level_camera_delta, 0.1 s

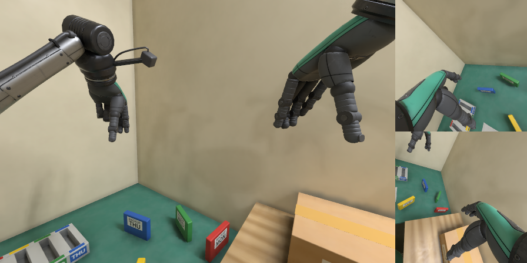R 168 27 242, 0 100 0, -22 0 98, 96, tips 15 -12 123, 21 106 124, 4 106 125, -13 107 122, -28 104 102. L -205 80 420, 0 100 0, 22 0 -98, 96, tips 15 12 123, 24 -105 124, 6 -106 125, -10 -40 66, -21 -39 59. Base. Head -13 2. Camera 1339, 1 17 99, 100 -3 0

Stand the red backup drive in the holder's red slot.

R500500500 L500500500t500500500i500500500m500500500r500500500l500500500 B532491499
